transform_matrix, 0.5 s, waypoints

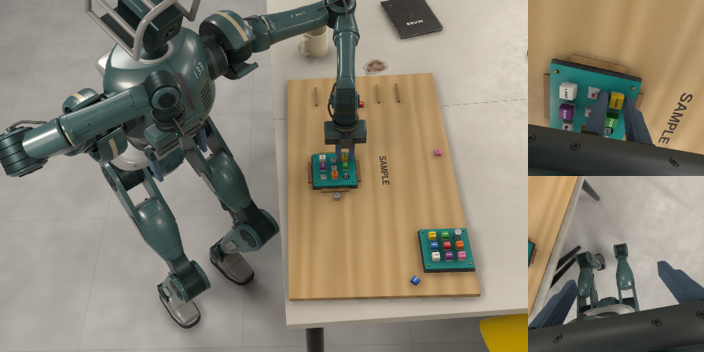R 322 -144 373, 0 0 -100, 0 -100 0, 110. L 367 328 50, 0 0 -100, 68 74 0, 23. Base. Camera 1239 -590 1450, -53 38 -76, 66 75 -8
right matrix: 1.000 -0.001 -0.001 0.322 -0.001 -1.000 0.002 -0.144 -0.001 -0.002 -1.000 0.373; gripper: 0.110
left matrix: -0.736 0.677 0.001 0.367 0.677 0.736 0.001 0.328 0.000 0.002 -1.000 0.050; gripper: 0.023
base: 0.000 0.000 0.000

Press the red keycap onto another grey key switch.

right matrix: 1.000 0.000 0.000 0.322 0.000 -1.000 0.002 -0.144 0.000 -0.002 -1.000 0.373
left matrix: -0.737 0.676 0.004 0.366 0.676 0.737 -0.001 0.328 -0.003 0.002 -1.000 0.063; gripper: 0.021
